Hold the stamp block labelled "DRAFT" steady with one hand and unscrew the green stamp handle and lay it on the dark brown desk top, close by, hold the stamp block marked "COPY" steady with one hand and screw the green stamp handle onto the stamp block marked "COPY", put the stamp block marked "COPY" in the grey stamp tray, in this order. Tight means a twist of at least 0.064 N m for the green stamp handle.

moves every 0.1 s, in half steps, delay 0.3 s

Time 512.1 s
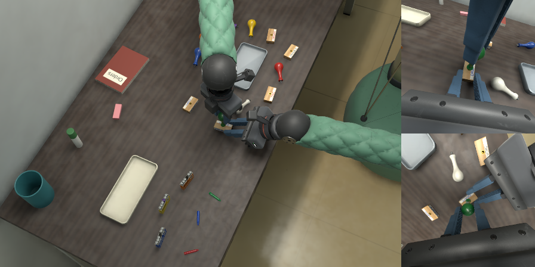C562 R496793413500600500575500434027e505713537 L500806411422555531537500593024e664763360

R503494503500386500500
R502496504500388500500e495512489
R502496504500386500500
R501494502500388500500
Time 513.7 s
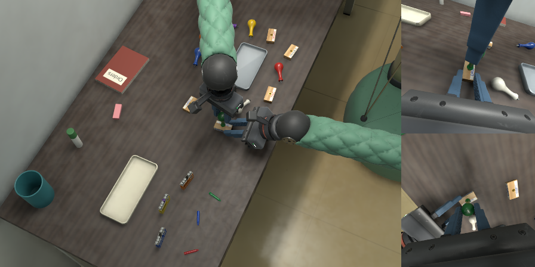C562 R497793413500600500421500561027e503724538 L500806411422554531537500593024e664763360

hold
hold
hold
Re501484487
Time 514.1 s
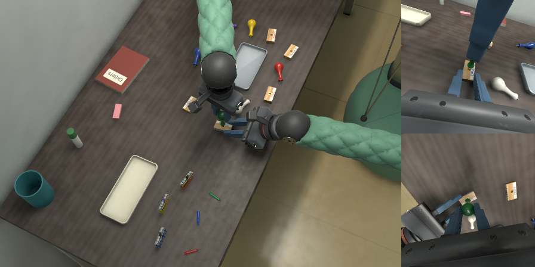C562 R496791413500600500420500560027e503724539 L500806411422554531537500593024e664763360

Re505464482
Re510446482
Re512438479
Re514434478
Re516430473
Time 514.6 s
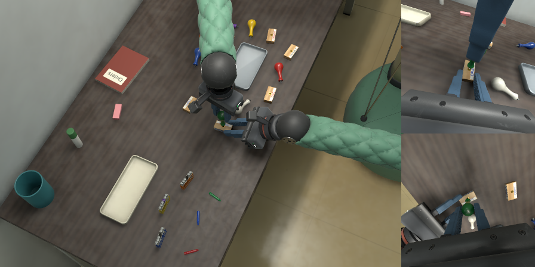C562 R496791413500600500420500560027e503721538 L500806411422554531537500593024e664763360

Re519428469
Re521428464
Re524428461
Re525430458
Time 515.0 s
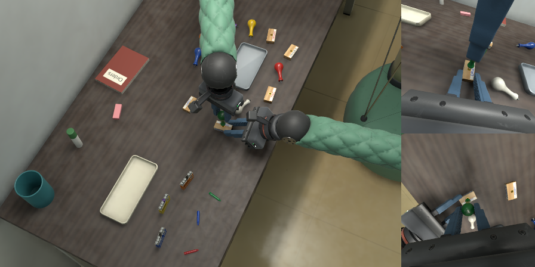C562 R497791413500600500420500560027e507708536 L500806411422554531537500593024e664763360

Re526434455
Re527436453
Re518460461
hold
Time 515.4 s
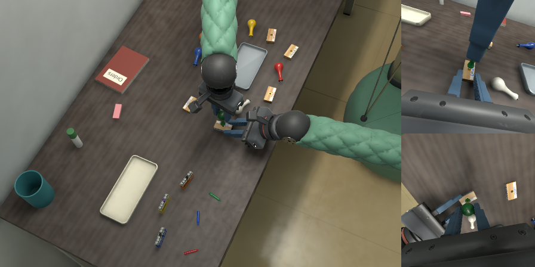C562 R496791413500600500420500560027e513692531 L500806411422554531537500593024e664763360

hold
hold
R503484501498500501500
R502472504494500505500e504494500
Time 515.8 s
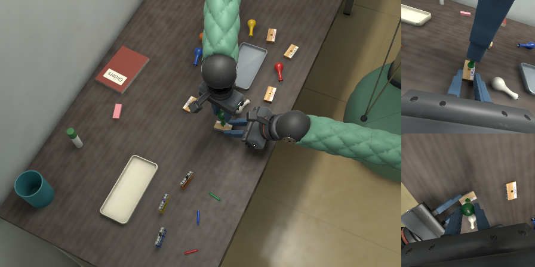C562 R497791413500600500420500560027e518681526 L500806411422554531537500593024e664763360

R495466513481502517500e522472525
R487470525467504530500e531468554
R481484537461506535500e530478572 L503496503
R477500541458506534500e527484565
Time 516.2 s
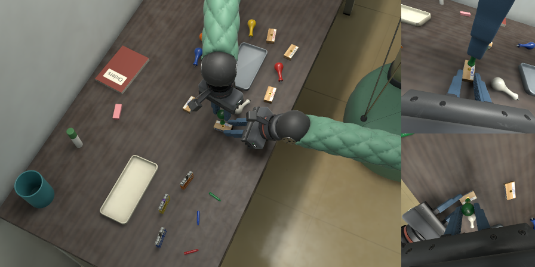C562 R496789413499600498420500560027e519680528 L500806411422554531537500593024e664763360

R478510538463504530500
R482510534468504527500
R485514531469504525500e492538554 L502498499
R489522525469504523500e461598579
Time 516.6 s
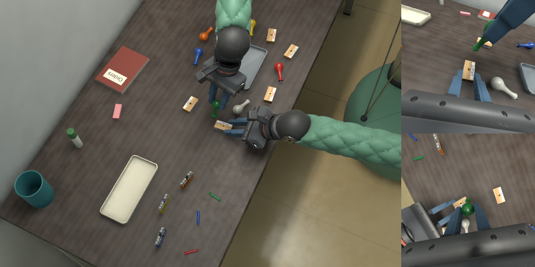C562 R493786418478595476422498563027e527673543 L500806411422554531537500593024e664763360

R492530517470502522500e449624578
R497534508480502518500e454604545 L502496504
R500532500491502509500e465570509
R504526498497500503500
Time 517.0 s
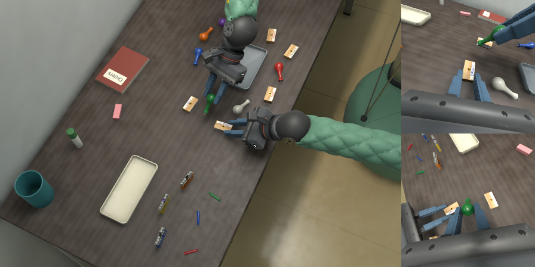C562 R488790426459579454425499566027e528678557 L500806411422554531537500593024e664764360

R503518501 L504496498
R504514505
R509516509
R509518511
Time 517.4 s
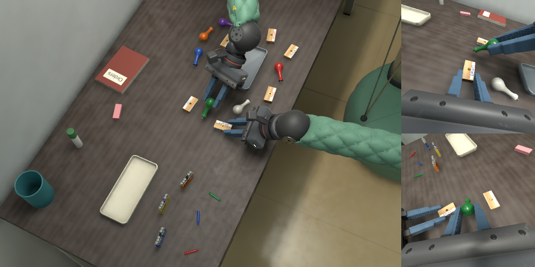C562 R488797427453570447425500567027e522693564 L499806411422554531537500593024e664764360

R509518511
R508516507
R507516506
R506512504
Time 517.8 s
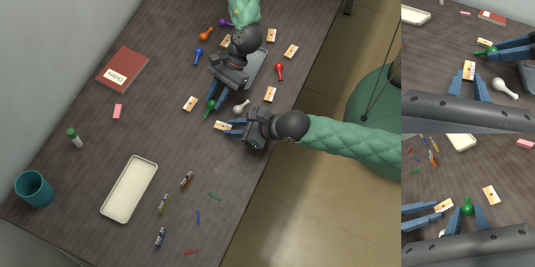C562 R489802428453570447425500566027e521696565 L500806411422555531537500593024e664763360

R506508504 L503496503
hold
hold
hold
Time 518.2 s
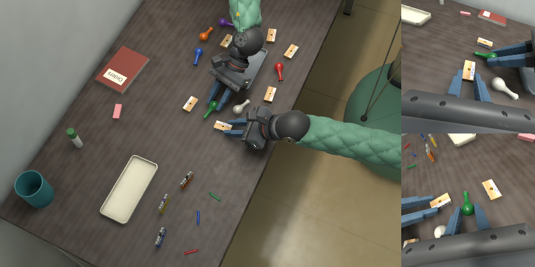C562 R490806429453570447425500566027e520699565 L500806411422554531537500593024e664764360

R503498501500500500515
hold
hold
hold
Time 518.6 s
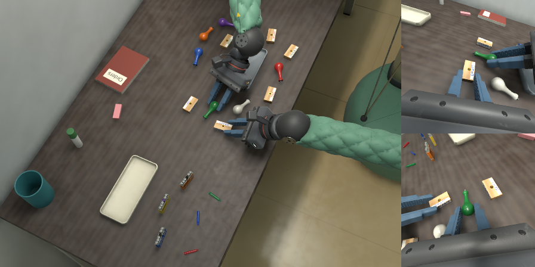C562 R490807429453570447425500566027e520699565 L500806411422554531537500593024e664763360

R503492503
R504480505
R505466506500504496500
R508452507500516480500
R511446504502528466500e521434469
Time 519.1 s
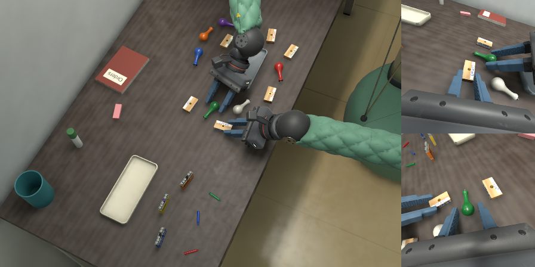C562 R490807429453570447425500567042e520699565 L500806411422554531537500593024e664763360

R510456493504540456500e509446452
R509468485506550449500e488486453
R509478476508558446500e468520453
R509486467513564446500 L501498502
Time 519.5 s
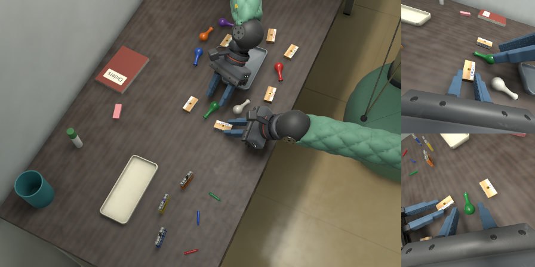C562 R491798430457577452434509575042e525688563 L500806411422554531537500593024e664763360

R509492461516566449500
R508496464518560457500e438580436
R507498471518552468500e438600451
R505498478518550472500e448588449
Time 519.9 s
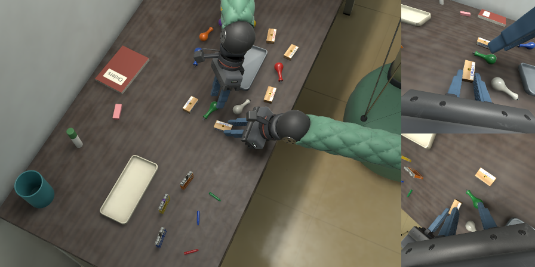C562 R493794425474592472476522595042e521687554 L500806411422554531537500593024e664764360

R505506476516544477500e467542432
R505524472513530485500
R505538476509518491500
R503542488
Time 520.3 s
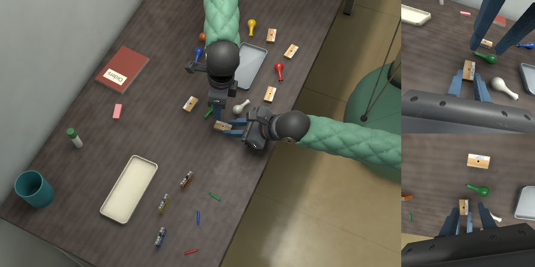C562 R493794419491599490517511598042e511703543 L500806411422554531537500593024e664764360

R502540499500502500500
R502534504 L502496504
R503524501
R503514501 L503496501
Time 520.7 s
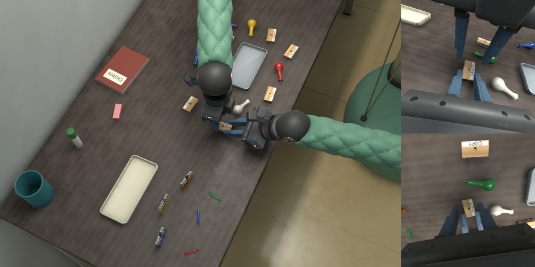C562 R494802413500600501537499593042e508702532 L500806411422554531537500593024e664763360

R503506501 L504496500
hold
hold
hold
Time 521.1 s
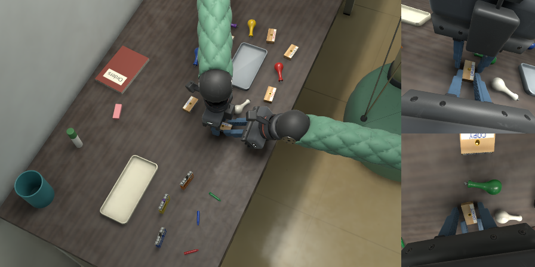C562 R494808413500600500538500593042e507704530 L499806411422554531537500593024e664763360

hold
hold
R502496504
hold
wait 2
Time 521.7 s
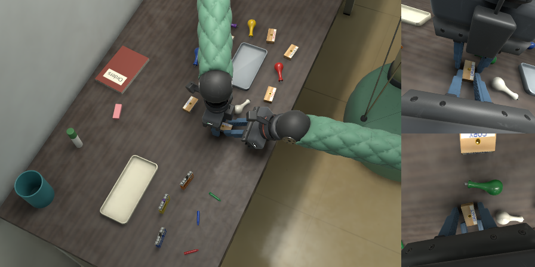C562 R494808413500600500538500593042e507705530 L500806411422554531537500593024e664763360

R503496503500500500480 L503496501500500500521
hold
hold
hold
R503484501500500500495
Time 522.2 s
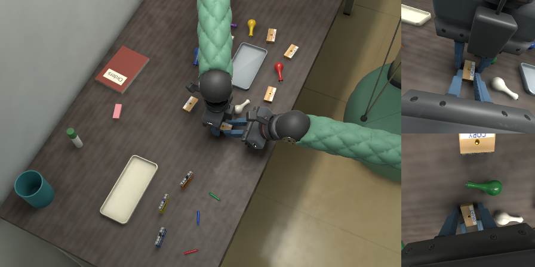C562 R494809414500600500538500593038e507705531 L500806411422555531537500593035e664763360

R503462501
R501442513500510500500
R500430533500528500500e510486533
R496442554500550500500e518474540
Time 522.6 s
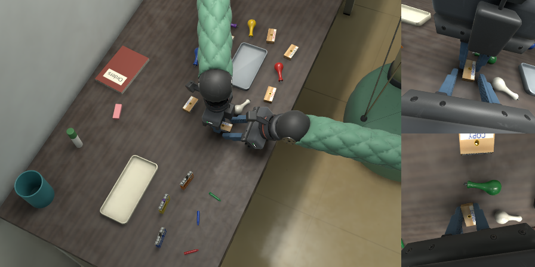C562 R494808414500600500538500593025e507705531 L500806411422555531537500593045e664763360

R494468570500572500500e525462541 L503496503
R492492580500586500500e527462540
R490498590503598501500e532456542
R491498596502600499500e538448540
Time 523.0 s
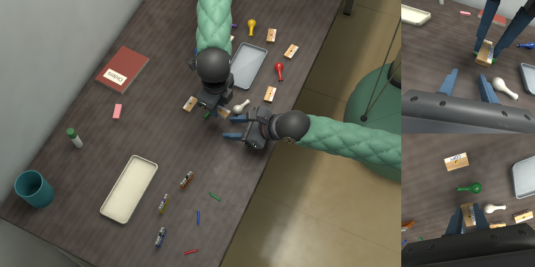C562 R493795421500600499561500579025e510701540 L500806411422555531537500593045e664763360

R492498598502578499500e540450539
R491498601502554499500e539460542 L503496501
R490502599501526502500e534476542
R492506594e530484541
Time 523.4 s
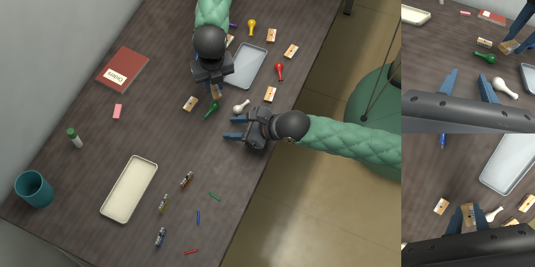C562 R491796441500600499598500521025e519689552 L500806411422555531537500593045e664763360

R494524569e508504523
R498542538502500499500e485520500
R498546516e475528487
R501532506e476526487
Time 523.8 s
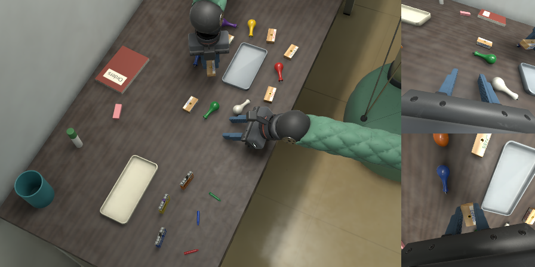C562 R488797461499600499600501504025e530679563 L500806411422555531537500593045e664764360

R503512501e482520489
R504500500
hold
hold
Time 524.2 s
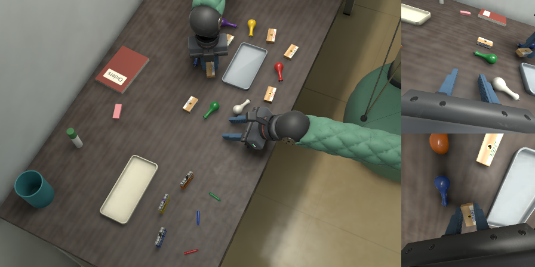C562 R488806464500600500600500504025e529682564 L499807411422555531537500593045e664764360

hold
R503496501 L501496502
hold
R502496499
R502496499
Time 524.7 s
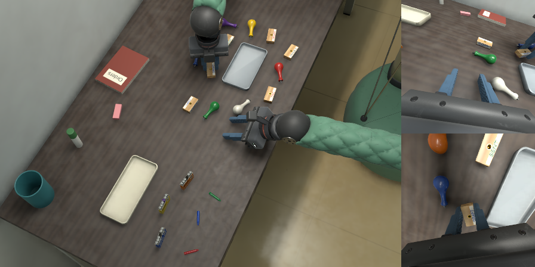C562 R488806464500600500600500504025e529682563 L500806411422555531537500593045e664764360

hold
hold
R503502501
R503508501
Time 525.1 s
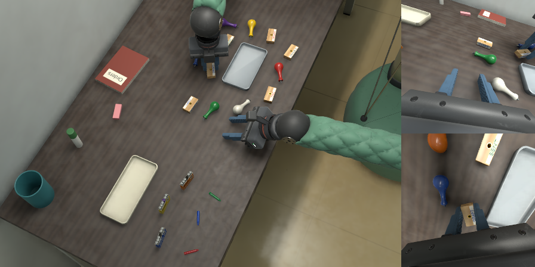C562 R488806464500600500600500504025e529682563 L499806411422555531537500593045e664763360

R503510501
R501506502
hold
hold
hold
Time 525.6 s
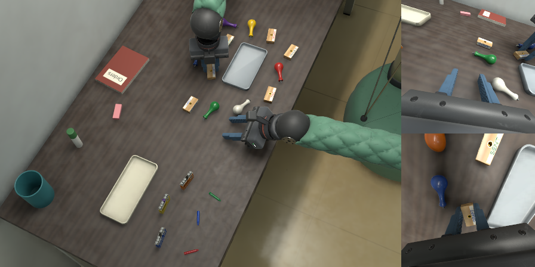C562 R488808464500600500600500504025e528683563 L499806411422555531537500593045e664763360

R503496501500500500515
hold
hold
hold
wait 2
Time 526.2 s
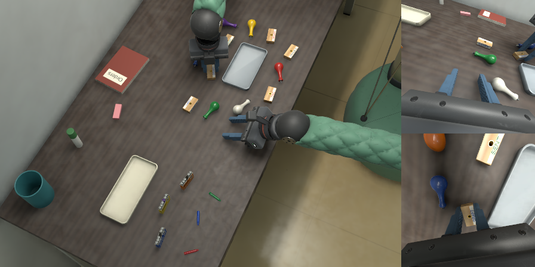C562 R488809464500600500600500504031e528683563 L499806411422555531537500593045e664763360

R503484501
R503460501
R497440488500510500503
R485434463500530500500e491494471
R471448436500546500500e472502442
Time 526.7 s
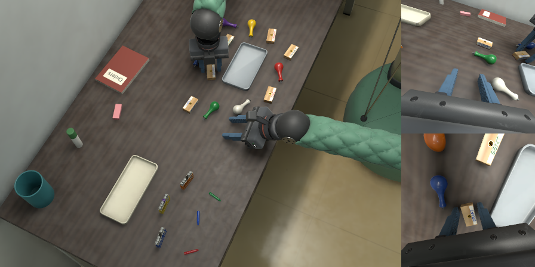C562 R488808464500600500600500504040e528683563 L499806411422555531537500593045e664763360

R461474414500556500500e456518421
R458492407500560500500e448526409
R461498412498556501500e454524407
R471498430498542501500e465520422
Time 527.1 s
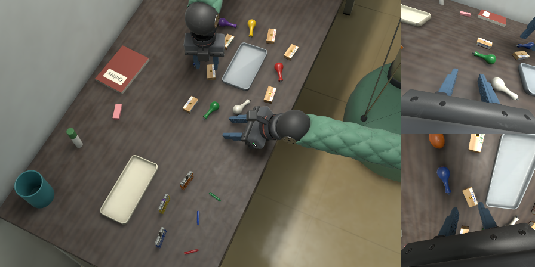C562 R485796456500600500599500485043e528679559 L500806411422554531537500593045e664764360

R484504455498520501500
R492504477 L503494503
R497500493
hold
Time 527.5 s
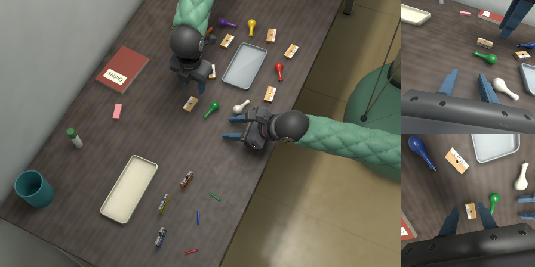C562 R476796438500600501585500448043e521681542 L499806411422555531537500593045e664763360

hold
R503496501
R503506501 L503496501
R503520501
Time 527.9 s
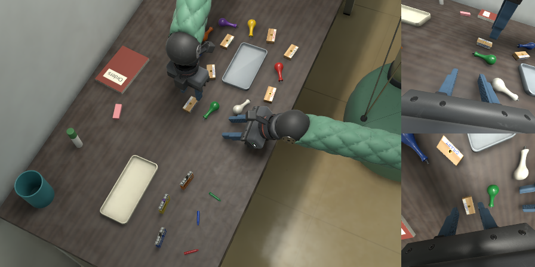C562 R474797435500600500584500446043e519683539 L499806411422555531537500593045e664763360

R503534501
R503540501
R501538502500498500500e479528477
R503526501e481524478
